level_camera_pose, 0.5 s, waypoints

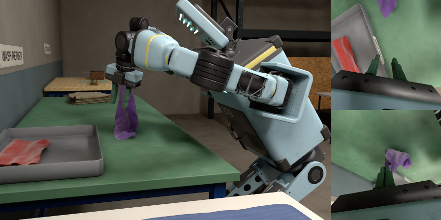R -176 54 1574, -23 96 -18, 91 15 -38, 2. L -155 158 1088, -20 95 23, 91 27 -31, 34. Base. Camera 339, 0 17 99, 100 -1 0
R456514643477596482591515462002 L461540522480595523591527469034 B500500500

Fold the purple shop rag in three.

L459548543492598519581518445034
